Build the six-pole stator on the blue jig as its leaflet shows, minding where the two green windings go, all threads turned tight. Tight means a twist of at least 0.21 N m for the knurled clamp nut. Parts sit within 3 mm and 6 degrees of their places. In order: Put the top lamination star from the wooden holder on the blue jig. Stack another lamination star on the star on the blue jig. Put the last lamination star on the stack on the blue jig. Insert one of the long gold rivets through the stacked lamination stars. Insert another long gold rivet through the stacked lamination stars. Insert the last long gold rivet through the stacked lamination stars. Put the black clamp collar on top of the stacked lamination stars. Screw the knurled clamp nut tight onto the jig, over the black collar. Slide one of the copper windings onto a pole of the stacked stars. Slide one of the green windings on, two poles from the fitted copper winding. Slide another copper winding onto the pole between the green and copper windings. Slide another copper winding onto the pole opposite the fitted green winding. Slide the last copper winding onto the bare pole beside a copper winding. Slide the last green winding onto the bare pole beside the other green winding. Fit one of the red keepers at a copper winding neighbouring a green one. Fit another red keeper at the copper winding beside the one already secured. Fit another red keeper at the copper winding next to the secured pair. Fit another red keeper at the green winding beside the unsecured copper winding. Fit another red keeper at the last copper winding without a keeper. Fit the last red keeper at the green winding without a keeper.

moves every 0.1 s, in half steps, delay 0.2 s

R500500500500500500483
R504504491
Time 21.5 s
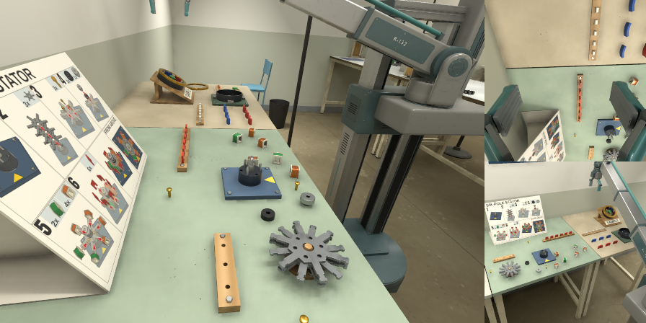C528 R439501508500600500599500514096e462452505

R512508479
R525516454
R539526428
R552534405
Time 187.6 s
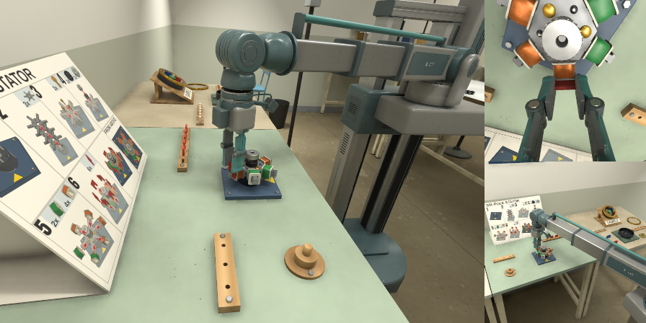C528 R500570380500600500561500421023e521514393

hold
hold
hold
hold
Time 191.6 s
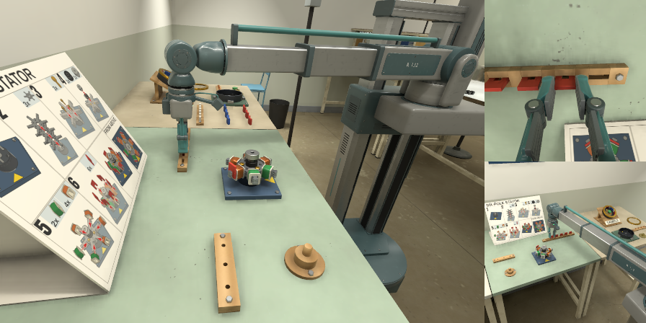C528 R465579417500600500514500401024e489522424

hold
hold
R500486500
R503468499500502500500
R513442491500508500500
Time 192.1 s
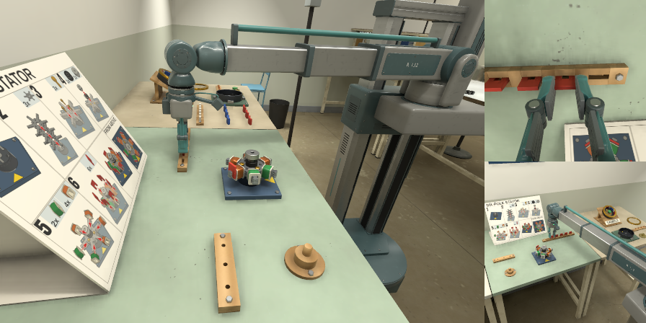C528 R465579417500600500514500401023e489522424

R529426480500514500500
R557426462500526500500
R581438447500536500500
R598460432500544500500
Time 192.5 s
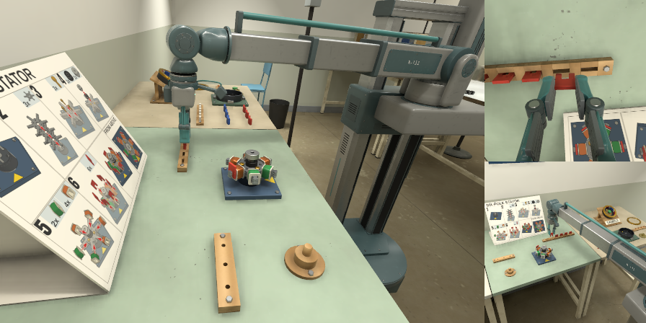C528 R468569414500600500509500400023e491515423

R608478426498546499500
R605496427498546499500
R598504434498544499500
R577508447500536500500
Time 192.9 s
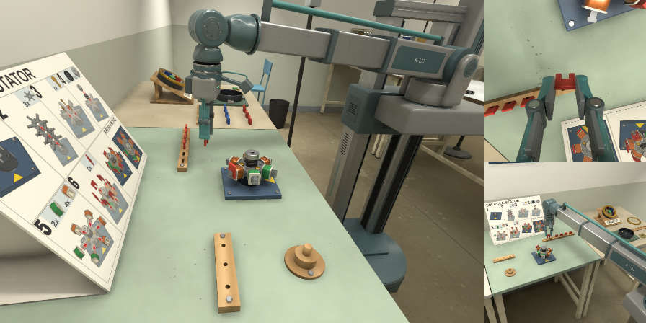C528 R484562403500600500484500401023e505507414

R554510463500528500500
R529508480
hold
R503502497499502497500
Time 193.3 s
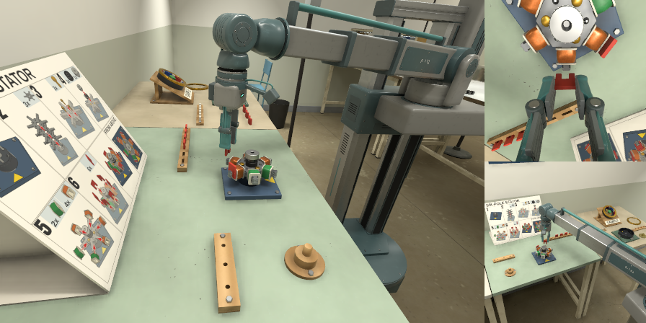C528 R497564394499600500463500407023e519508406

hold
hold
R500500500500500500500
R500502500
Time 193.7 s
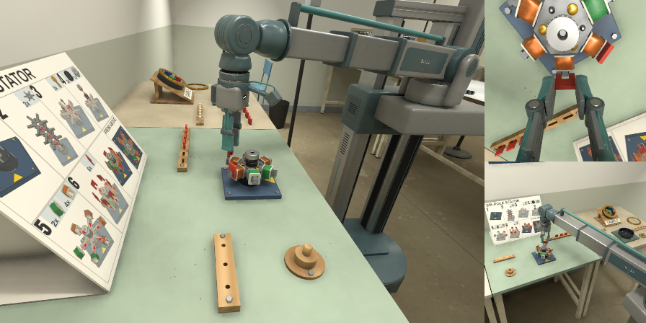C528 R498564394500600500462500408023e520509405

R500506500
R500510500
R500512500500498500500
R500512500
R500512500
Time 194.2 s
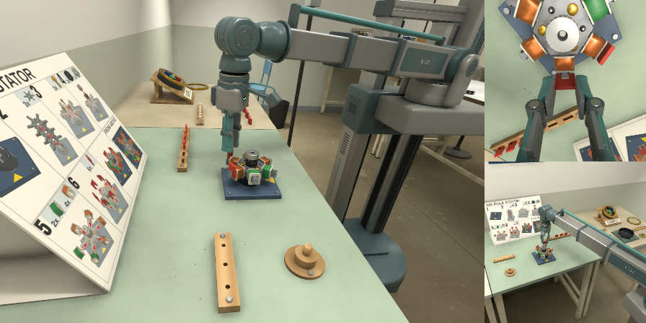C528 R498565394500600500462500408023e520510405

R500512500
R500512500
R500512500
R500512500
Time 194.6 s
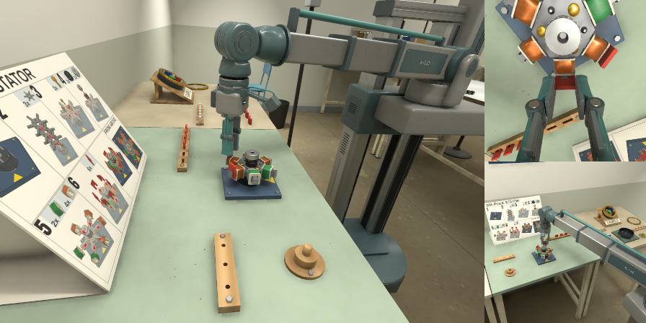C528 R498567394500600500463500407023e520511405

R500512500
R500512500
hold
hold
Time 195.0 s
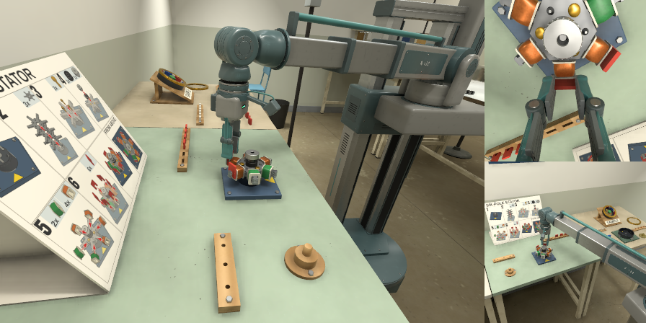C528 R498569394500600500463500407023e520513405

R500502500
hold
hold
hold
R500502500500500500510
R500502500500500500508
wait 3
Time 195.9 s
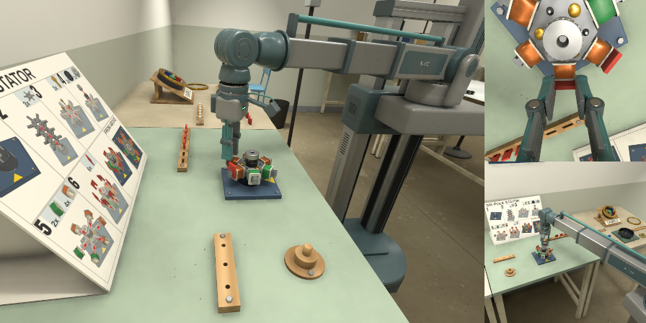C528 R498570394500600500463500407024e520514405

hold
R500486500
R497470501
R496452505
R491446511500498500500
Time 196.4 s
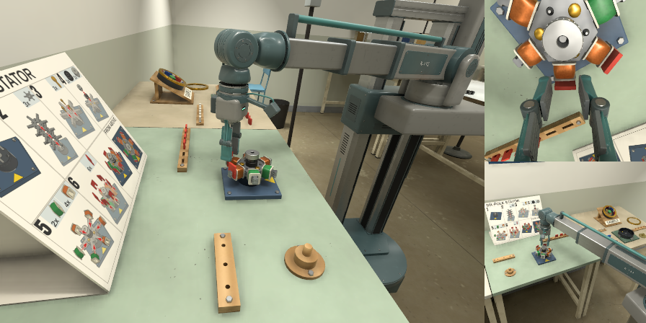C528 R498570394500600500463500407031e520514405

R474454532500490500500
R453470556500484500500
R434490578500476500500
R423506593500470500500
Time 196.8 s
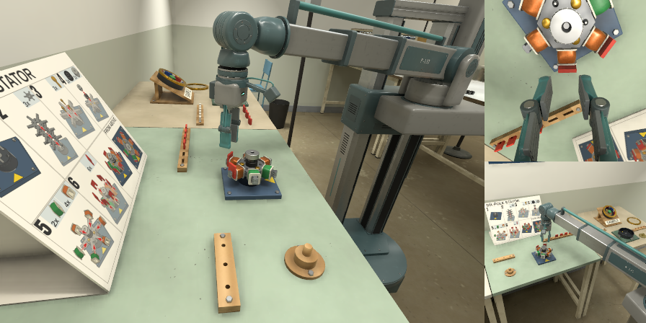C528 R496562396500600500464500407031e518507407

R418518599500466500500
R417526601502464501500
R417530601502464501500
R418534599502466501500
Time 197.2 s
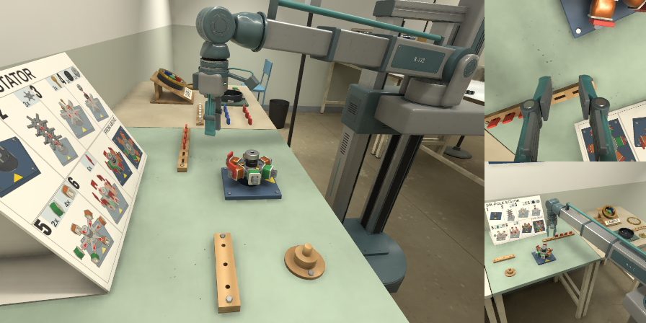C528 R484561410500600500480500402031e507506420

R423534593500466500500
R431534585500468500500
R446528566500476500500
R462522546500484500500
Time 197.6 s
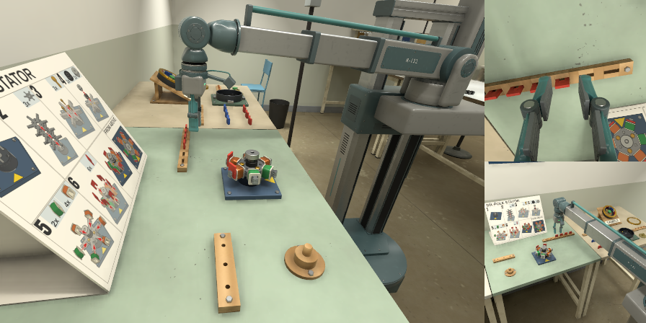C528 R472566425500600500498500400031e494511434

R480512526
R491506511
R498502504501498503500
hold
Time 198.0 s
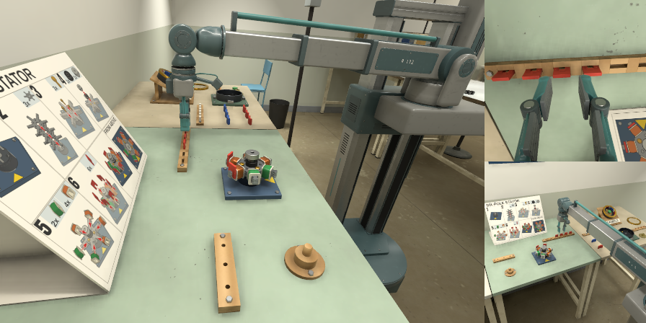C528 R463571436501600500512500401031e487515443

hold
R500500500500500500500
R500508500
R500524500
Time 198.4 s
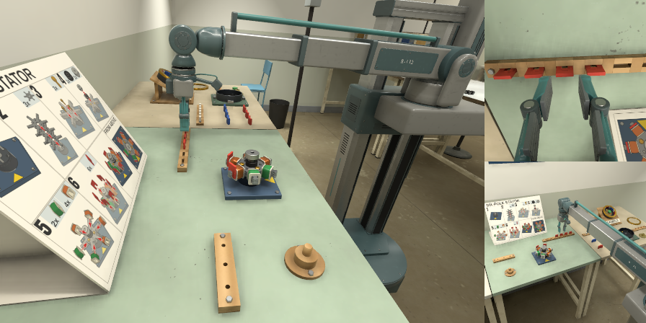C528 R463571437500600500513500401031e487515443

R497538501500498500500
R497542501
R499534502
R500520500
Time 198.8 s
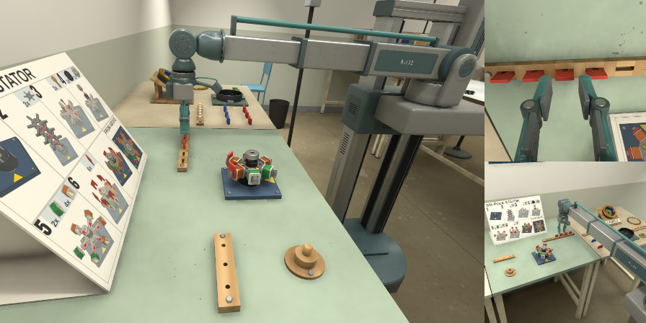C528 R463575437500600500514500401031e487518443

hold
hold
R500500500500500500469
hold
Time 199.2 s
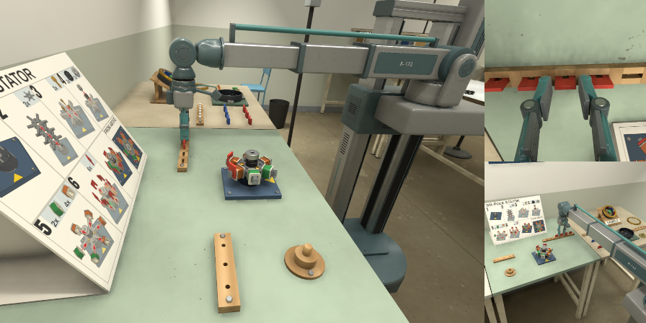C528 R462579437500600500514500401031e487522443

hold
hold
hold
hold
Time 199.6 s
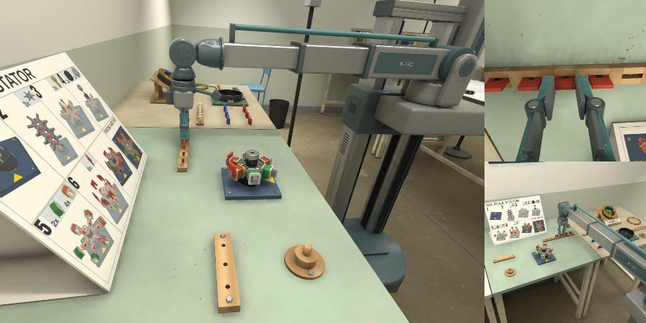C528 R462579437500600500514500401024e487522443

hold
hold
R500486500
R501470498
R507446494500506500500
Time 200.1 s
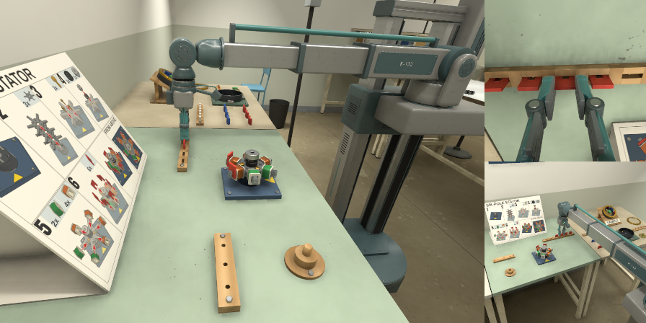C528 R462579437500600500514500401023e487522443

R517432488500514500500
R540428470500534500500
R566436451500556500500
R588452436500578500500
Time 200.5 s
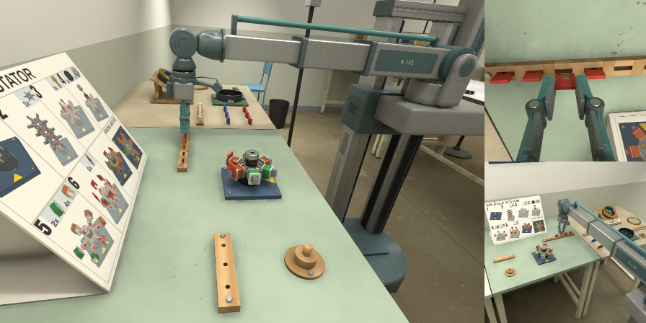C528 R463571437500600500511500401023e488515442

R598468428500592500500
R604484424500600500500
R605494422498604499500
R605500422498606499500
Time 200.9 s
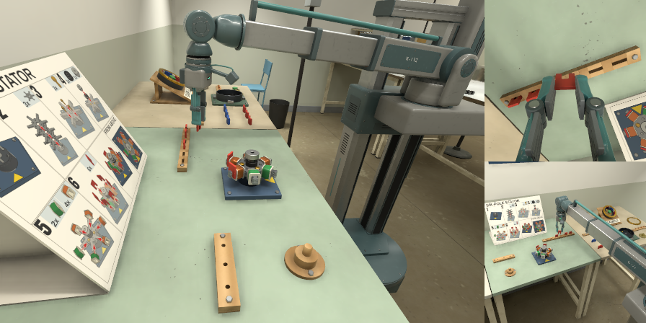C528 R476562427499600500471500404023e500507434

R604504424498606499500
R599508426498602499500
R592512432498594499500
R572514447500574500500
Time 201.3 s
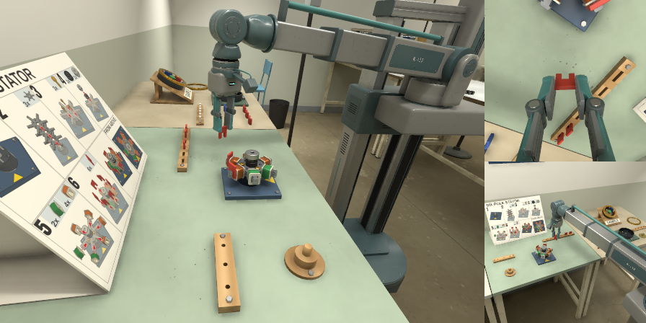C528 R494562413499600500421500439023e517507423

R552512462500552500500
R527508479498530499500
hold
R503500497
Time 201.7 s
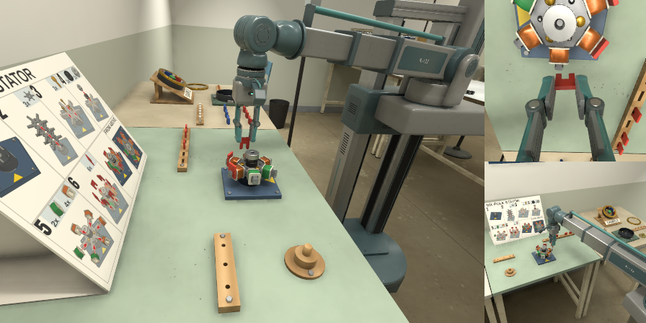C528 R507564403499600500402500481023e530509414

R501500498
hold
hold
R500502500
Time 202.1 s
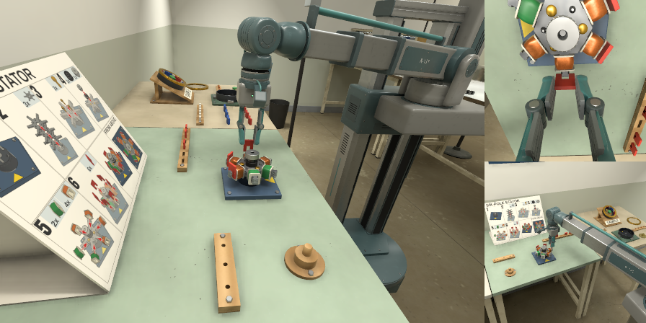C528 R509564402500600500401500487023e531509414

R499506502501500498500
R499510502
R500512500
R500512500
R500512500
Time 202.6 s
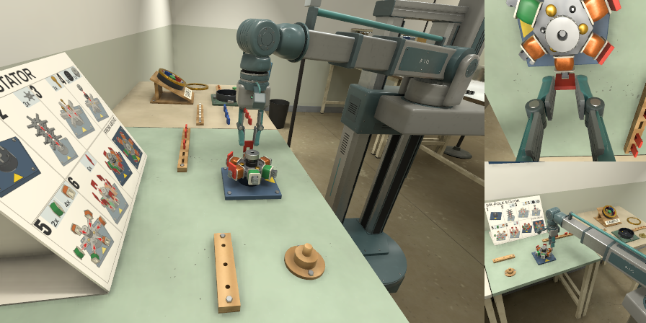C528 R509565402501600500401501487023e531510414

R500512500
R500512500
R500512500
R500512500
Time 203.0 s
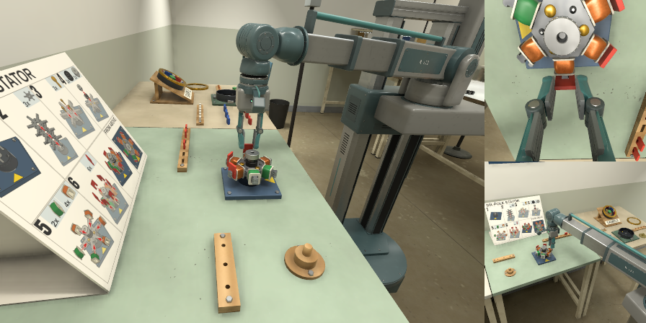C528 R509567402501600500401501487023e531511414

R500512500
R500512500
hold
R500506500
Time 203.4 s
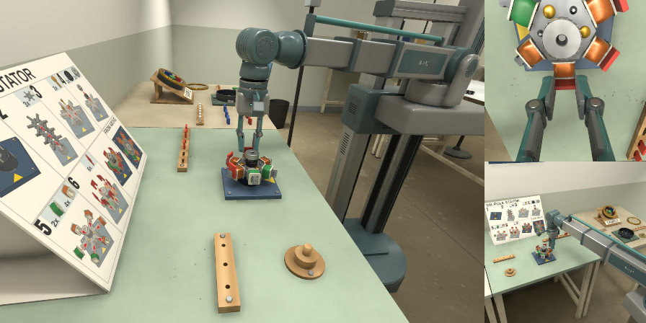C528 R509569402501600500401501487023e531513414

hold
hold
R500502500500500500510
R500502500500500500508
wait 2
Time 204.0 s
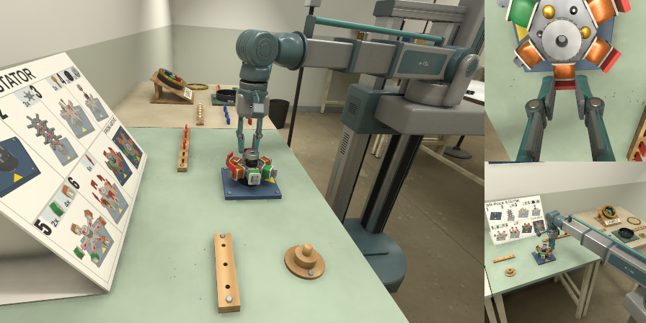C528 R509570402501600500401500487023e531514414

hold
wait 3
R500486500
R500470500
R497456503500496500500
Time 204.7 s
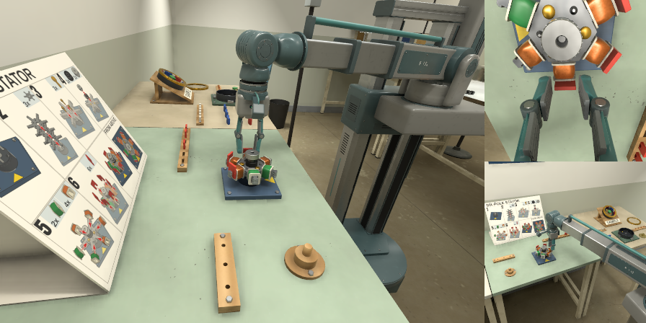C528 R509570402501600500401501487031e531514414

R488454508500490500500
R465468519500472500500
R439484534500452500500
R417500544500426500500
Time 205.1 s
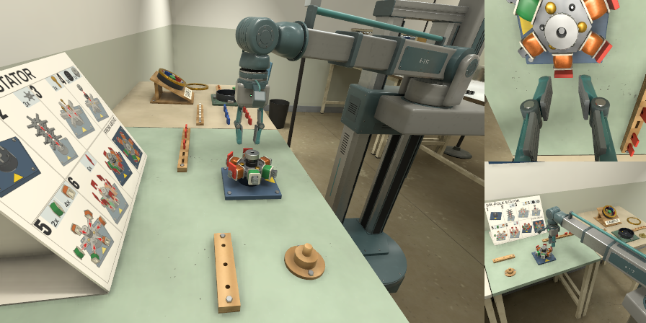C528 R508563403500600500401500483031e530509414

R405512550500408500500
R402520552502396501500
R402522552502392501500
R401524554500392500500
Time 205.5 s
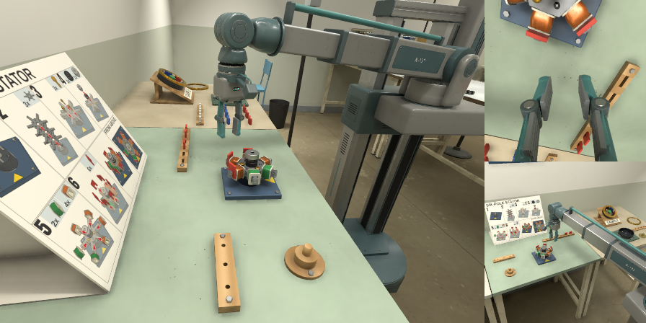C528 R494563410501600500418500443031e519508419

R402526552500392500500
R402528552500394500500
R407526550499402502500
R425520541499422502500
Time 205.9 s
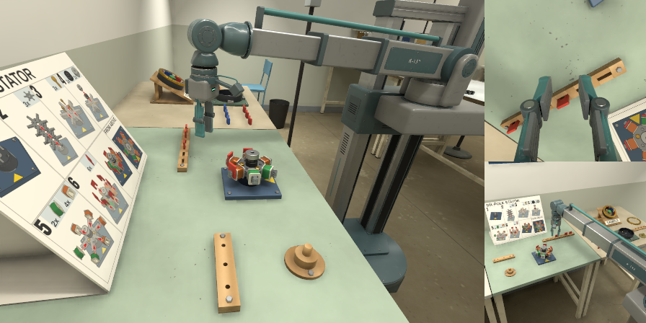C528 R477568419501600500468500405031e502511427

R445514530500446500500
R468508517500470500500
hold
hold
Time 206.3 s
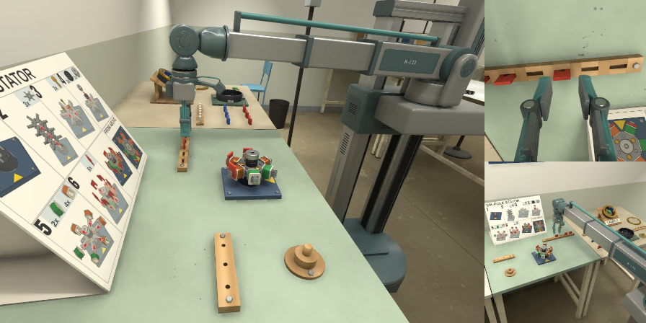C528 R465571426500600500511500401031e489515433

hold
hold
R500516500
R500532500501500503500
R500542500
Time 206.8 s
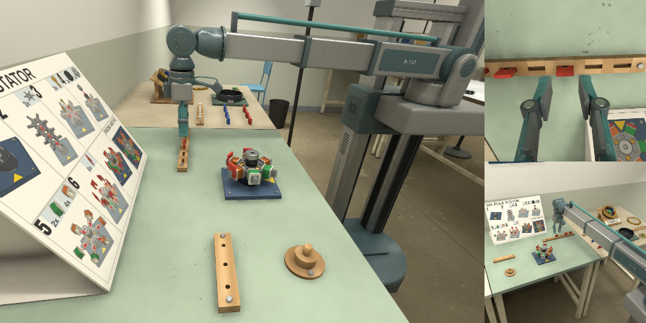C528 R464571427500600500514500401031e488515434

R500540500
R500528500
hold
hold
